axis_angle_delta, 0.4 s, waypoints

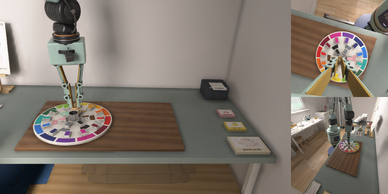R 577 13 119, 3 0 -100, -74 67 -2, 14. Base. Camera 68 -699 566, 72 53 -45, 61 -79 5

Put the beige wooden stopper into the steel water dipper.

position: -0.1 1.5 -1.4; rotation: -0.22 0.98 0.04 2.0; gripper: 0.9
base: 0.0 0.0 0.0
